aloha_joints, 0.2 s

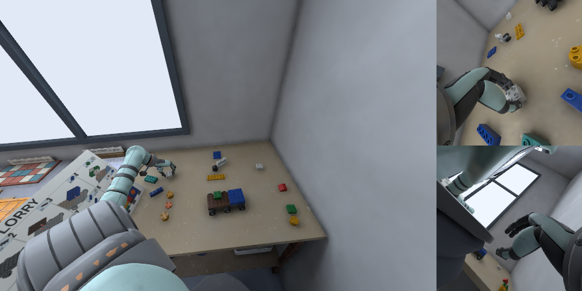R joints -33 33 -11 136 136 -58 -81, 197 -101 157, 29 82 -50, 17 47 87, 35, tips 13 16 104, 18 63 106, 4 64 105. L joints -4 44 40 73 100 -94 -36, 308 622 22, 0 0 -100, -93 35 0, 27, tips 12 -19 104, 20 -58 106, 6 -59 105. Torso joints 282. Base. Head 40 35. Camera 102 58 622, 58 53 -63, 64 -77 -5
[-0.073, 0.769, 0.690, 1.270, 1.747, -1.637, -0.626, 0.33, 0.012, -0.019, 0.104, 0.020, -0.058, 0.106, 0.006, -0.059, 0.105, -0.573, 0.574, -0.194, 2.373, 2.376, -1.012, -1.407, 0.43, 0.013, 0.016, 0.104, 0.018, 0.063, 0.106, 0.004, 0.064, 0.105, 0.282, 0.000, 0.000, 0.000, 0.698, 0.612]

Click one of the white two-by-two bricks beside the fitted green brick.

[-0.090, 0.797, 0.677, 1.321, 1.814, -1.694, -0.602, 0.14, 0.014, -0.036, 0.100, 0.019, -0.048, 0.103, 0.005, -0.052, 0.103, -0.573, 0.574, -0.194, 2.373, 2.377, -1.012, -1.407, 0.43, 0.013, 0.015, 0.104, 0.018, 0.063, 0.106, 0.004, 0.064, 0.105, 0.282, 0.000, 0.000, 0.000, 0.697, 0.612]
